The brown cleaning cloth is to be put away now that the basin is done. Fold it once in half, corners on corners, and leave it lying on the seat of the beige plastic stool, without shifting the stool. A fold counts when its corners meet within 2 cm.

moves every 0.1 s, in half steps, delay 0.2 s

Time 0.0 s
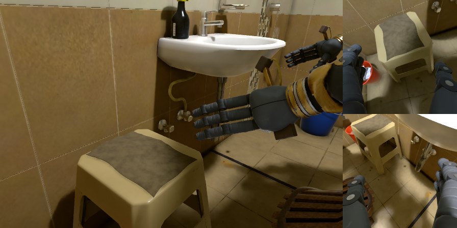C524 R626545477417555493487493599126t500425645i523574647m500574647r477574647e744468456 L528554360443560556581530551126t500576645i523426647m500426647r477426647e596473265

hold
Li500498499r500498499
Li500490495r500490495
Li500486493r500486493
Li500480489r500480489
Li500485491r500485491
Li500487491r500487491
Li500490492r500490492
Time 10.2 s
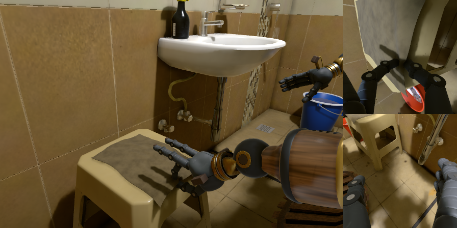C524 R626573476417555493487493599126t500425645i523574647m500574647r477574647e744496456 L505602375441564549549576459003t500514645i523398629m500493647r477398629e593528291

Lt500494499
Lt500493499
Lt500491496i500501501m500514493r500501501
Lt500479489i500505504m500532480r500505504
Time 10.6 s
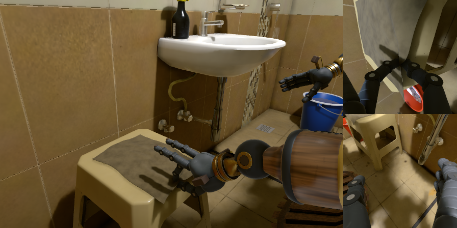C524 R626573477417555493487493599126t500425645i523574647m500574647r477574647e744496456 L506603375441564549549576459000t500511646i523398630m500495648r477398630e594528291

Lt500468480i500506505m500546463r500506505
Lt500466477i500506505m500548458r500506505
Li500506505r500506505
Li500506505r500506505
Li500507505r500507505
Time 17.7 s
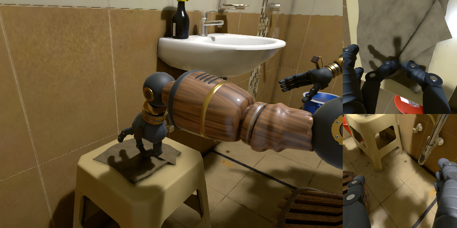C524 R626573476417555493487493599126t500425645i523574647m500574647r477574647e744496456 L481594395480592534575537445000t500510645i523422645m500496647r477423645e557535319

L517498492498498506500
L534496485497496512500
L543494478496494514500
L545494480494494516500
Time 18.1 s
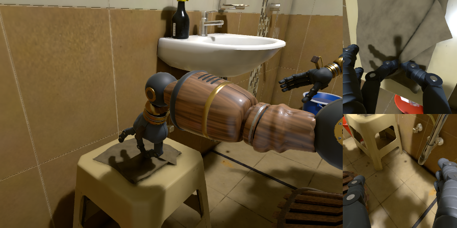C524 R626573477417555493487493599126t500425645i523574647m500574647r477574647e744496456 L483594393477592532574538445000t500510645i523422645m500496647r477423645e562536316

L541494482496494514500
L534494485495496511500
L518496491
hold
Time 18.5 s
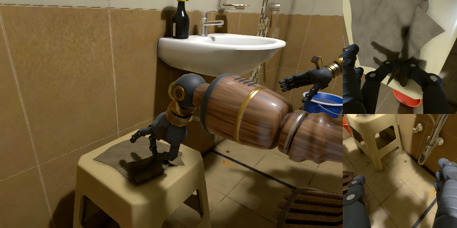C524 R626573477417555493487493599126t500425645i523574647m500574647r477574647e744496456 L492592389466590528572544447000t500509645i523422645m500496647r477423645e573537311

L500502500500500500500
hold
hold
hold
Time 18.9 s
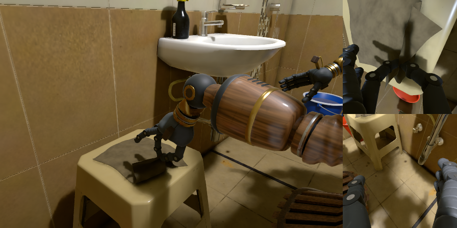C524 R626573477417555493487493599126t500425645i523574647m500574647r477574647e744496456 L494592388464589527572545447000t500509645i523422645m500496648r477423645e574537310

hold
hold
L512504475508502510500
L526510450515506520500
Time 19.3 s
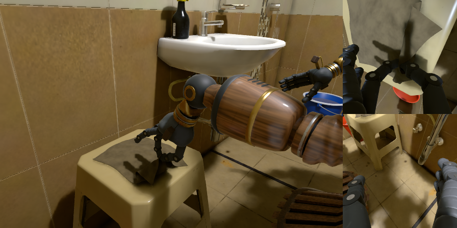C524 R626573477417555493487493599126t500425645i523574647m500574647r477574647e744496456 L494592388464589527572545446000t500509645i523422645m500496648r477423645e574537310

L534516441521508526500
L533522447523506527500
L534528460521502526500
L533532472519500525500
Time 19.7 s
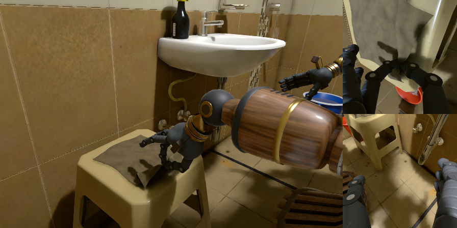C524 R626573476417555493487493599126t500425645i523574647m500574647r477574647e744496456 L500596378451577540560563451000t500509645i523422645m500495648r477423645e583529292

L528528480517500521500
L522522486513502516500
L513514492509500508500
L505506496503500502500
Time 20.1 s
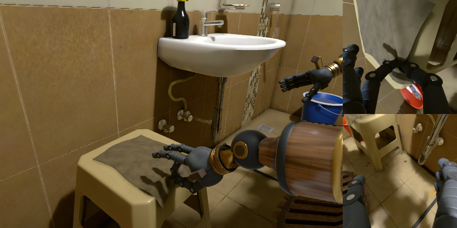C524 R626573477417555493487493599126t500425645i523574647m500574647r477574647e744496456 L505601373441564549550576459000t500509645i523422645m500496648r477423645e594527289

hold
hold
hold
hold
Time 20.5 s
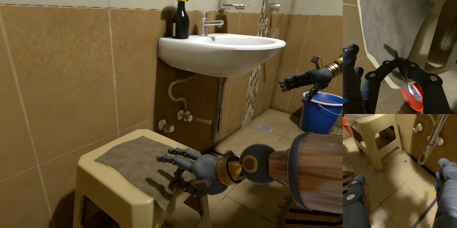C524 R626573477417555493487493599126t500425645i523574647m500574647r477574647e744496456 L506602373440562550548579460000t500509645i523422645m500496648r477423645e595526288

hold
Lt500476486i500496498m500539470r500496499
Lt500503498i500486492m500506492r500486493
L500498500t500531501i500481488m500469500r500480489
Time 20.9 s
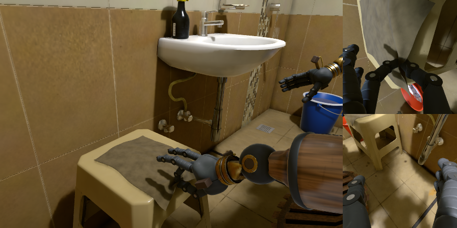C524 R626573476417555493487493599126t500425645i523574647m500574647r477574647e744496456 L506602373440562550548579460000t500509645i523422645m500495648r477422644e594526288

Lt500535501i500483489m500459499r500483489
Lt500538500i500488491m500456500r500487490
Lt500521499i500492494m500477499r500495495
Lt500510499i500495496m500492499r500493494
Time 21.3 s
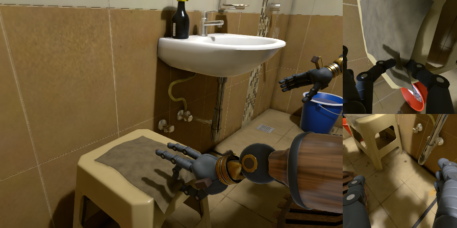C524 R626573476417555493487493599126t500425645i523574647m500574647r477574647e744496456 L506602373440562550548579460047t500533646i523404634m500468648r477403634e594526288

hold
Li500499499m500501500r500496496
Lr500498498
hold
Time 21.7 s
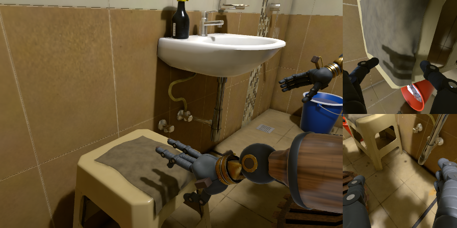C524 R626573477417555493487493599126t500425645i523574647m500574647r477574647e744496456 L506602373440562550548579460075t500547645i523398630m500454646r477398630e594526288

L500498500
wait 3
L502500501
L502502504498500499500
L502504504497500498500
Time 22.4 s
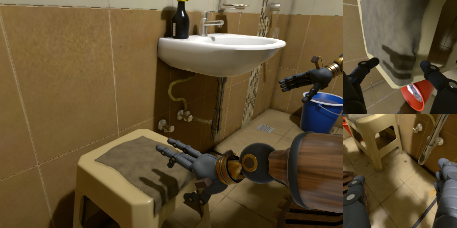C524 R626573477417555493487493599126t500425645i523574647m500574647r477574647e744496456 L506602373440562550548579460075t500547645i523398629m500454646r477397629e595526288

L502504504498500496500
L502504504496500495500
L504506505496500495500
L504508505496500495500
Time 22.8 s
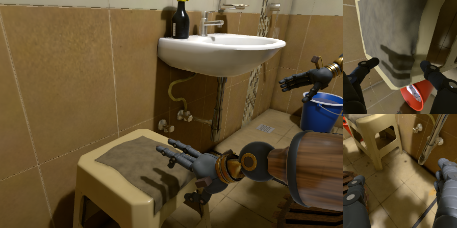C524 R626573476417555493487493599126t500425645i523574647m500574647r477574647e744496456 L507603374441565549550576459075t500547645i523398629m500454646r477397629e595527290

L504508505494500494500
L504508508494500494500
L504508508494500494500
L504508505494500494500
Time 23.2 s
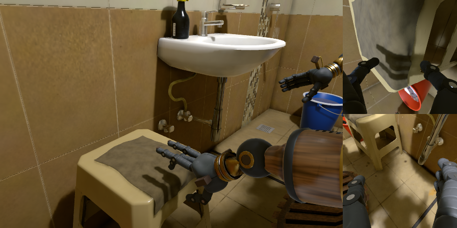C524 R626573476417555493487493599126t500425645i523574647m500574647r477574647e744496456 L508605375444569546553573456075t500547645i523398629m500454646r477397629e595529292

L504506505496500495500
L504506505496500495500
L502506504496500495500
L501504506498500496500
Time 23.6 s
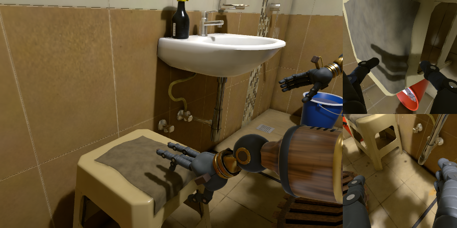C524 R626573476417555493487493599126t500425645i523574647m500574647r477574647e744496456 L509606376447572544555569454075t500547645i523398629m500454646r477397629e595530294

L502504504
L502502501498500499500
L502506501
L501514503
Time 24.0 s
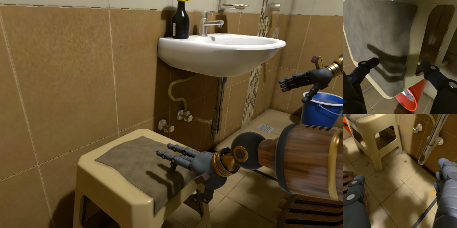C524 R626573477417555493487493599126t500425645i523574647m500574647r477574647e744496456 L509607377448574543557567453075t500547645i523398629m500454646r477397629e595531295

L499516502
L499512502
L495506504
L489504509
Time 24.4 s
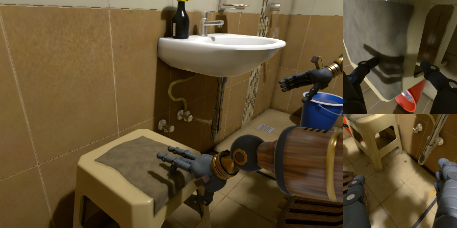C524 R626573477417555493487493599126t500425645i523574647m500574647r477574647e744496456 L509610377448574543557567452075t500547645i523398629m500454646r477397629e595532297

L484502513
L480502515
L485496512m500503501
L494488506
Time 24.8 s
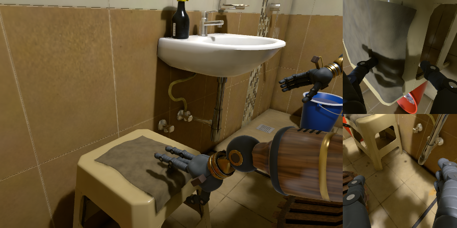C524 R626573477417555493487493599126t500425645i523574647m500574647r477574647e744496456 L507610380448574543557567453077t500547645i523398629m500453646r477397629e593534300

L511478505
L529470510m500501500
L545476518m500499500
L553488528
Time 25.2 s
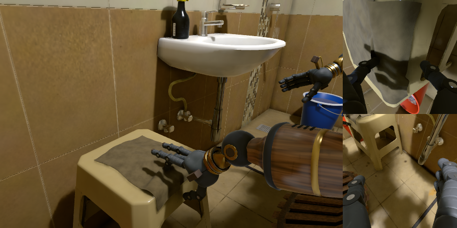C524 R626573476417555493487493599126t500425645i523574647m500574647r477574647e744496456 L507607381449574543557567452074t500547645i523398629m500455647r477397629e595534300

L552498530
L544500527
L529500517
L513500506
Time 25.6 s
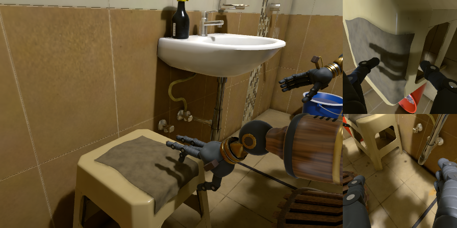C524 R626573477417555493487493599126t500425645i523574647m500574647r477574647e744496456 L518605387448574542557567452075t500547645i523398629m500455647r477397629e607535306

hold
hold
L498474499
L494446498502500501500
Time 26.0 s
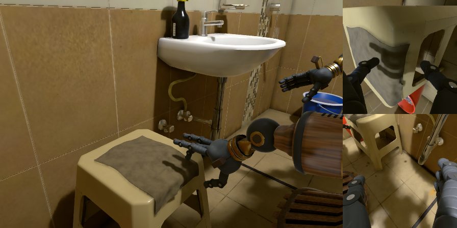C524 R626573476417555493487493599126t500425645i523574647m500574647r477574647e744496456 L521605389448574543557567452075t500547645i523398629m500455647r477397629e609535307

L483430503
L468430512503500502500
L442454526
L418482539502500504500
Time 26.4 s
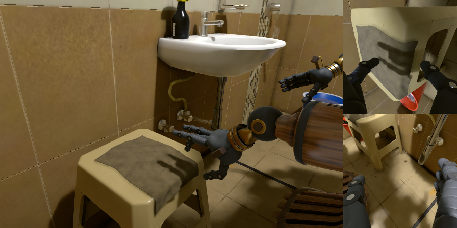C524 R626573476417555493487493599126t500425645i523574647m500574647r477574647e744496456 L517592390448573544556568453075t500547645i523398629m500455647r477397629e605534303

L410496545502500504500
L410498545502500504500
L411496544502500504500
L412496545503500502500
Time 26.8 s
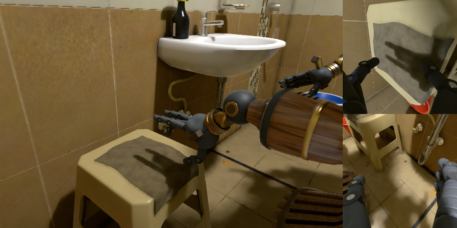C524 R626573477417555493487493599126t500425645i523574647m500574647r477574647e744496456 L500589397446571545555570454075t500547645i523398629m500455647r477397629e589539311

L411496546503500502500
L411496544502500504500
L413496543
L417498541502500504500
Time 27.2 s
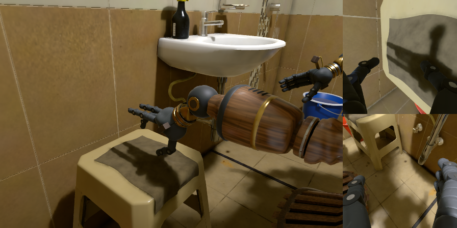C524 R626573476417555493487493599126t500425645i523574647m500574647r477574647e744496456 L481589407445569546553572456075t500547645i523398629m500455647r477397629e573541323

L427500538
L437504533502500501500
L450514524
L463524519
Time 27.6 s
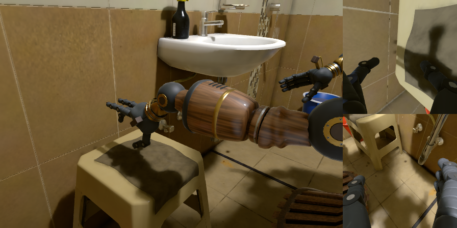C524 R626573477417555493487493599126t500425645i523574647m500574647r477574647e744496456 L463589416443568547552574457075t500547645i523398629m500455647r477397629e561539335

L481522511
L493516503
L500510500
L500506500
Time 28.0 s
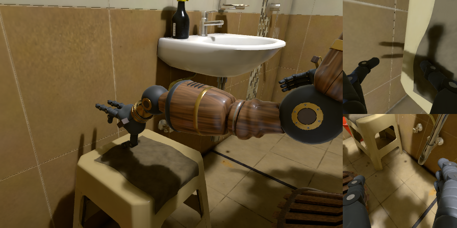C524 R626573477417555493487493599126t500425645i523574647m500574647r477574647e744496456 L456593419443567547552574457075t500547645i523398629m500455647r477397629e557538341

L500506500
hold
hold
Lt500504501
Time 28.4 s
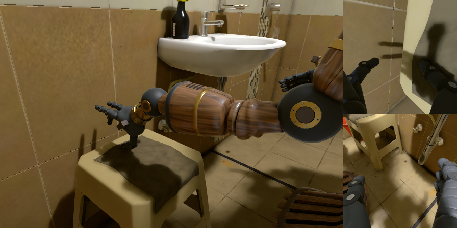C524 R626573477417555493487493599126t500425645i523574647m500574647r477574647e744496456 L456594419443567547552574457072t500545645i523398629m500455647r477397629e556538341

hold
Lt500505501
Lt500505500
L500502500t500506500
L495500504
L492502509t500506500
